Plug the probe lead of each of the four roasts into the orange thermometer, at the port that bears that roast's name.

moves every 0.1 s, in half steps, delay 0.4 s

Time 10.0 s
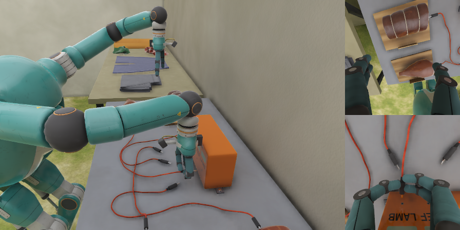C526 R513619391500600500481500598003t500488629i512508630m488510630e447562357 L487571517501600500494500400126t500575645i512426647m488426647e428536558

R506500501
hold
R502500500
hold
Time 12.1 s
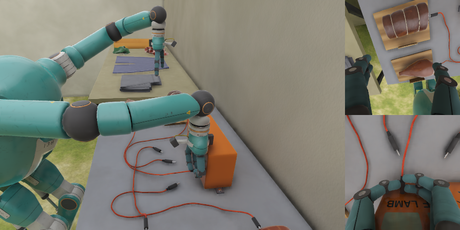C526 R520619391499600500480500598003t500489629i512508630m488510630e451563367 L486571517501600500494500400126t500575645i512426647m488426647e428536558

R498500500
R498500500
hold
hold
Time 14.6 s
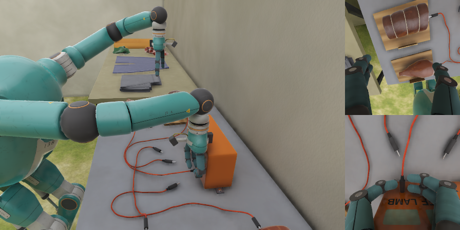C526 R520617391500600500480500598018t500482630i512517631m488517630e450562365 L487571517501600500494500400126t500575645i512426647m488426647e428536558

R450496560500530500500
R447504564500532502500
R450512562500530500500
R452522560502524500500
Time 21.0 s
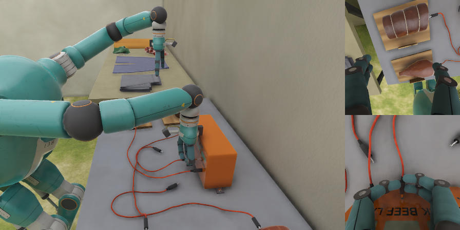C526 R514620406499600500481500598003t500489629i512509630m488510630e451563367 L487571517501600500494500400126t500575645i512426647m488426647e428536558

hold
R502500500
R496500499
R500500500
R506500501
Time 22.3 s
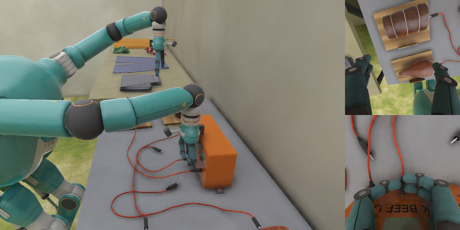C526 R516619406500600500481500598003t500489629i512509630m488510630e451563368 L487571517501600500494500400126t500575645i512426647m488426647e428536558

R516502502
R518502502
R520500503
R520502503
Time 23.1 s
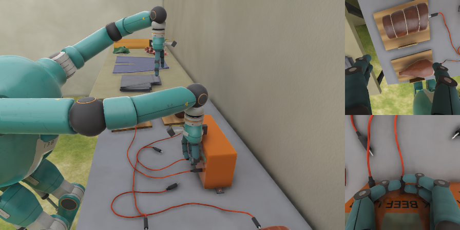C526 R518619406499600500481500598003t500489629i512509630m488510630e452563373 L487571517501600500494500400126t500575645i512426647m488426647e428536558

R522502505
hold
hold
hold
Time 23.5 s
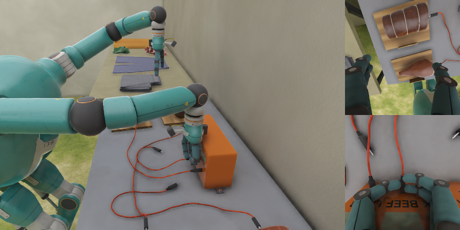C526 R518619406499600499481500598003t500489629i512508630m488510630e452563374 L486571517501600500494500400126t500575645i512426647m488426647e428536558

R514504504
R508504503
R500504502
R496504501
R496504501
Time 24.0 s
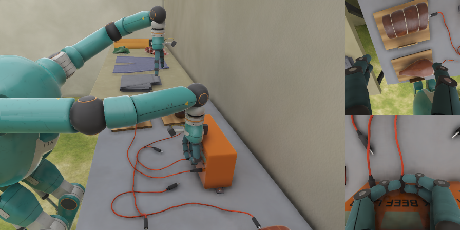C526 R518619406500600499481501598003t500489629i512508630m488510630e452563375 L486571517501600500494500400126t500575645i512426647m488426647e428536558

hold
hold
R502502502
R504502502
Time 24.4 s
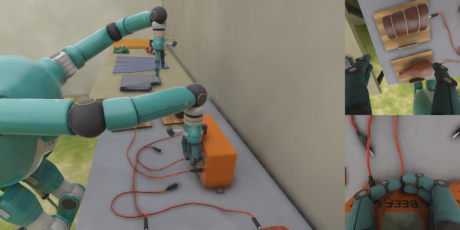C526 R518619406501600500481500598003t500489629i512508630m488510630e452563371 L487571517501600500494500400126t500575645i512426647m488426647e428536558

R504502502t500509495i500493496m500492496
Rt500500499i500502499m500500499
Rt500494501i500508500m500506500
Rt500494501i500508500m500507500
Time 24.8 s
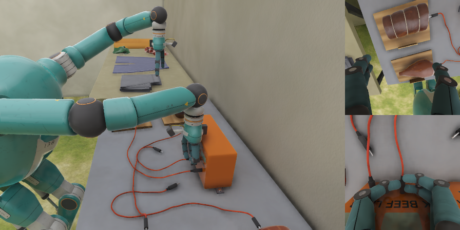C526 R518619406500600500481500598003t500489629i512508630m488510630e452563372 L487571517501600500494500400126t500575645i512426647m488426647e428536558

Rt500494501i500507501m500507500
Ri500503501m500503501
Rt500499500m500501500
R500498500
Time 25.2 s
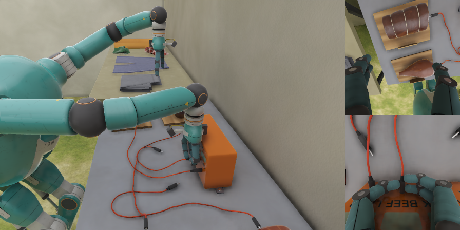C526 R518619406500600500481500598010t500486629i512512630m488513630e452563372 L487571517501600500494500400126t500575645i512426647m488426647e428536558

R494482499t500501500m500499500
R488462498t500497500i500503500m500503500e494472485
R479454503500506500500t500497500
R472458511500514500500
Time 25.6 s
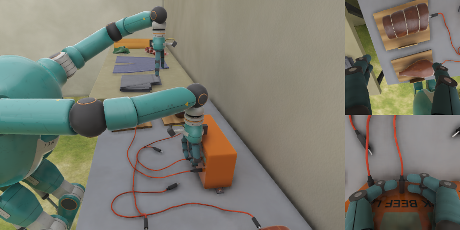C526 R518619406500600500481500598018t500482630i512517631m488517630e452563372 L487571517501600500494500400126t500575645i512426647m488426647e428536558

R469474522500524500500
R468490530500532500500
R466500532500534500500
R465502534502534500500
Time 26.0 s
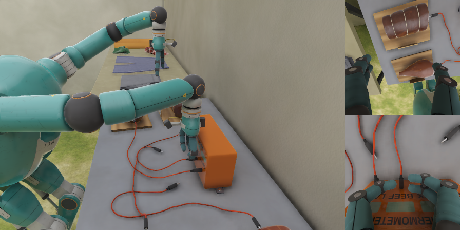C526 R515612407500600500484500599023t500479630i512519631m488519631e451559370 L487571517501600500494500400126t500575645i512426647m488426647e428536558

R465500534502534500500
R465500534500536500500
R465500534500536500500e500488502
R467500534500536502500
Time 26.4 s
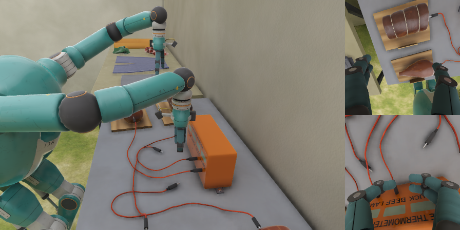C526 R508610413501600500507500600024t500479630i512520631m488520631e450557366 L487571517501600500494500400126t500575645i512426647m488426647e428536558

R465500534500536502500
R463502536502534500500
R461510539502532500500
R458522541500528500500
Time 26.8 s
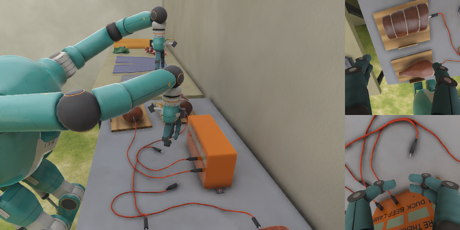C526 R499609421500600500536500593024t500479630i512520631m488520631e449555366 L487571517501600500494500400126t500575645i512426647m488426647e428536558

R463530538500518500500
R472528527500508500500
R486518512
hold
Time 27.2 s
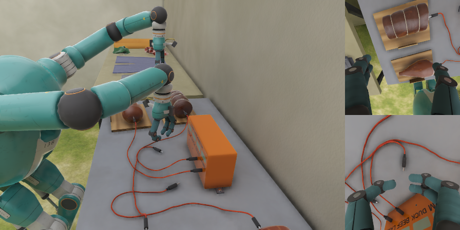C526 R492611429500600500555500583024t500479630i512520631m488520631e449555366 L487571517501600500494500400126t500575645i512426647m488426647e428536558

hold
hold
R500516500t500503499i500499499m500499499
R500532500t500505498i500497499m500497499
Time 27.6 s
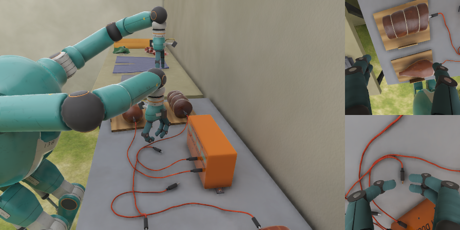C526 R487616433500600500560500580024t500479630i512520631m488520631e450557368 L487571517501600500494500400126t500575645i512426647m488426647e428536558

R500540500t500502500i500499500m500499500
R500540500t500503499i500498499m500498499e502514500
R500536500t500504499i500497499m500497499
R500528502t500504498
R500522500t500498501i500501501m500500501
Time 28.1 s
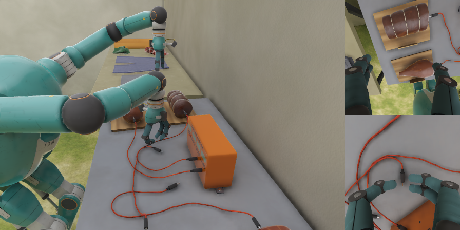C526 R487619433500600500560500580021t500481629i512519630m488519630e450559368 L487571517501600500494500400126t500575645i512426647m488426647e428536558

R500518500t500496502
R500512500i500502501
R500504500
Rt500504501i500497501m500497501
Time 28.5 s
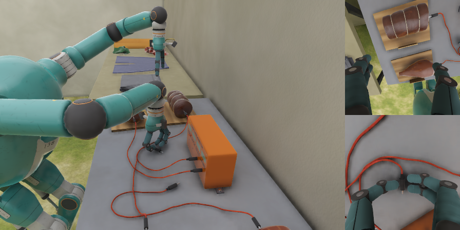C526 R487627434500600500560500580014t500485628i512516629m488516629e451562368 L487571517501600500494500400126t500575645i512426647m488426647e428536558

Rt500505501i500496501m500496501
hold
Rt500504500i500495500m500495500
Rt500503500i500495500m500495500
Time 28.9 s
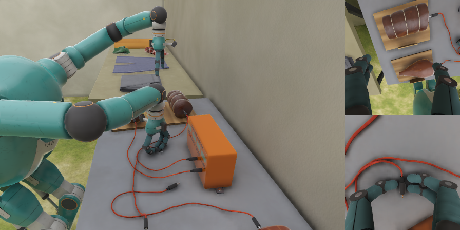C526 R487629434500600500560500580017t500482629i512517630m488517630e451564368 L487571517501600500494500400126t500575645i512426647m488426647e428536558

Rt500498500i500495500m500499500
Rt500499500i500500499
Rt500502498i500499499m500498499
Rt500505497i500498498m500496498
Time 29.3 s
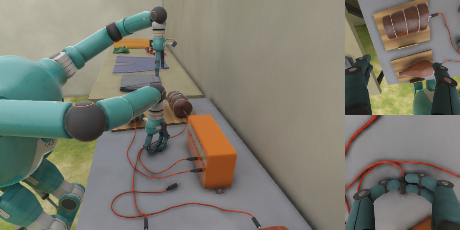C526 R487629434500600500560500580008t500487630i512512630m488513631e451564368 L487571517501600500494500400126t500575645i512426647m488426647e428536558

Rt500506497i500497499m500495498
Ri500496498
Rm500495498
Ri500496498
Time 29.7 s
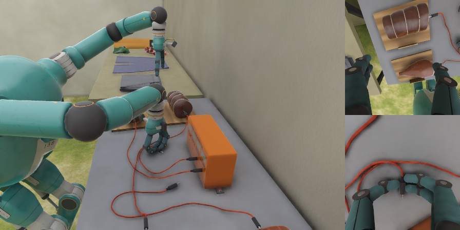C526 R487629434500600500560500580008t500487629i512511630m488512630e451564368 L487571517501600500494500400126t500575645i512426647m488426647e428536558

Rt500505497
hold
R500498498t500507497i500494498m500494498
R500482498t500511493i500491495m500490495
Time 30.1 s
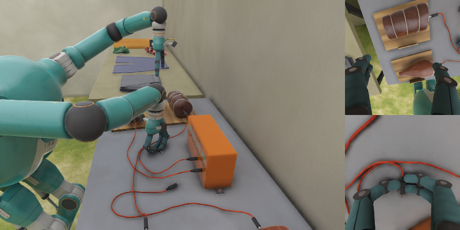C526 R487629434500600500560500580006t500488628i512510630m488511630e451564368 L487571517501600500494500400126t500575645i512426647m488426647e428536558

R502462498500498500500t500513492i500489494m500489494
R507448493500488500500m500488494
R514444486500478500500
R518446482500470500500
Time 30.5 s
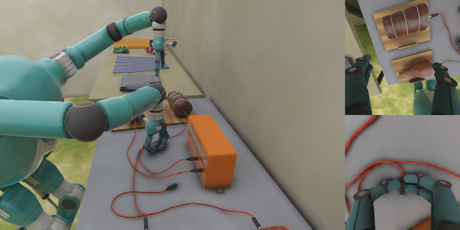C526 R487629433500600500560500580005t500488628i512510630m488511630e451564368 L487571517501600500494500400126t500575645i512426647m488426647e428536558

R519456480500466502500t500513492
R521472478500464502500e495484493
R523486479500464500500
R521496478500466500500
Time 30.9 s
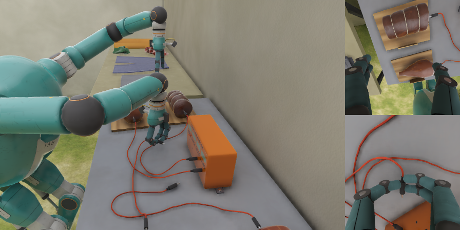C526 R489617431500600500551500586004t500489628i512509629m488511630e450559367 L487571517501600500494500400126t500575645i512426647m488426647e428536558

R521498478500466500500
R521500477500464500500
R521502477500464500500
R521502478498466500500
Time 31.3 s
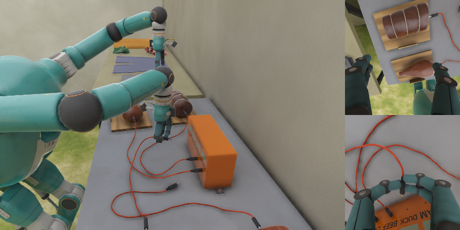C526 R493612427500600500526500597004t500489628i512509629m488511631e450556366 L487571517501600500494500400126t500575645i512426647m488426647e428536558

R525504481498468500500
R530514488500472500500
R535526492500480500500
R535532496500488498500
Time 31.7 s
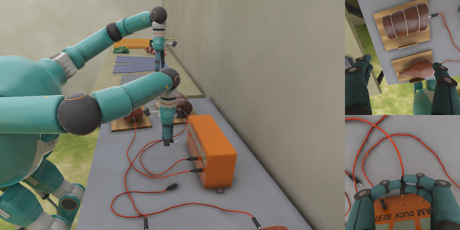C526 R499612421500600500497500600004t500489628i512509629m488511631e450558365 L487571517501600500494500400126t500575645i512426647m488426647e428536558

R528530502
R516516502
hold
hold
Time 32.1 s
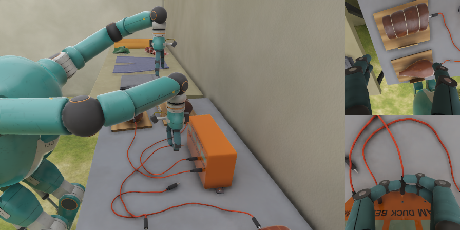C526 R505616419500600500481500598004t500489628i512509629m488511631e450560367 L487571517501600500494500400126t500575645i512426647m488426647e428536558

R500500500
R502500500
R510500501500498500500
R516498502
R518498502500498500500
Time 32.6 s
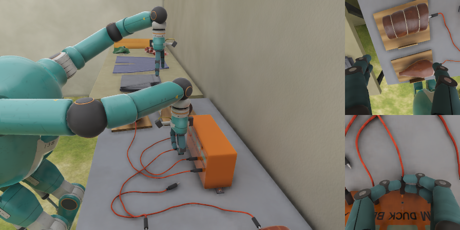C526 R508619420501600500481500598004t500489628i512509629m488511631e451562370 L487571517501600500494500400126t500575645i512426647m488426647e428536558

R516500502
R514500504
R514498502
R514498502
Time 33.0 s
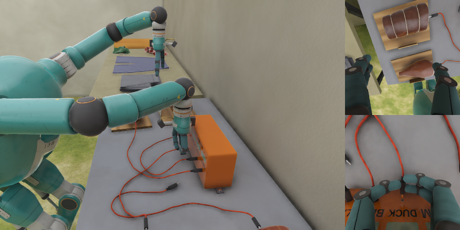C526 R510619420500600500479500598004t500489628i512509629m488511631e452563372 L487571517501600500494500400126t500575645i512426647m488426647e428536558

R518500502
R520500503
R520500503
R518500502
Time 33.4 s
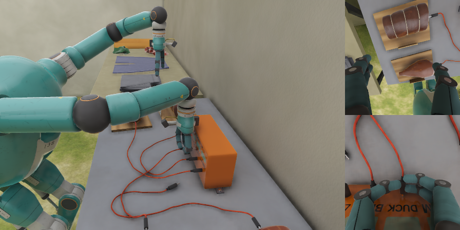C526 R513619420500600500479500598004t500489628i512509629m488511631e452563376 L487571517501600500494500400126t500575645i512426647m488426647e428536558

hold
hold
R504500501
R498500500e501490492
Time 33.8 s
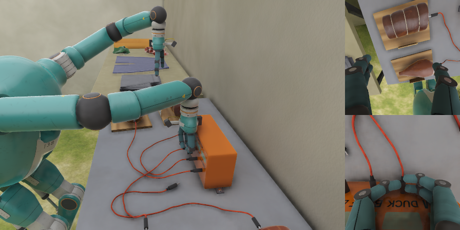C526 R516619421500600500479500598004t500489628i512509629m488511631e452563381 L487571517501600500494500400126t500575645i512426647m488426647e428536558

R498500500
hold
hold
hold
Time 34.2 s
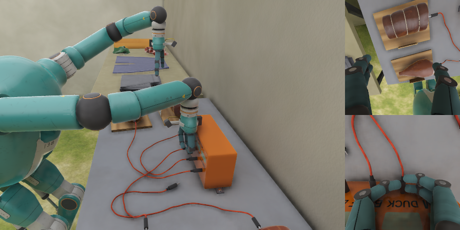C526 R516619421501600500479500598004t500489628i512509629m488511631e452563380 L487571517501600500494500400126t500575645i512426647m488426647e428536558

R502500500
R504500501i500489495
Rt500508495i500493497m500492495
R504500501t500500499i500501499m500499498
Rt500494501i500506500m500505499
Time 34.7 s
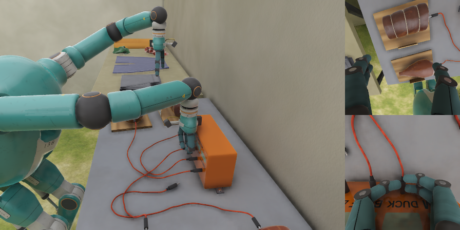C526 R515619421501600500479500598004t500489628i512509629m488511631e452562380 L487571517501600500494500400126t500575645i512426647m488426647e428536558

Rt500493502i500507501m500506500
Rt500493501i500507501m500506500
R500500500t500497501i500503501m500503501
Ri500501500
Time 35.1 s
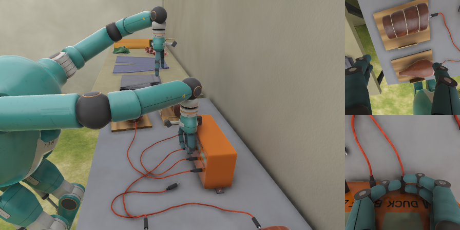C526 R516619421500600500479500598006t500488629i512510630m488512631e452562380 L487571517501600500494500400126t500575645i512426647m488426647e428536558

R498496500t500501500m500499500
R494480499m500499500
R489462494t500497500i500503500m500503500
R482454482500494502500t500497500
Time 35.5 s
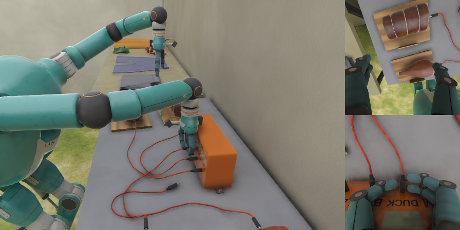C526 R516619421501600500479500598018t500482630i512517631m488517630e452562381 L487571517501600500494500400126t500575645i512426647m488426647e428536558

R476458467500488502500
R473476440500478500500
R470492420500470500500
R470500407500466502500e474496408
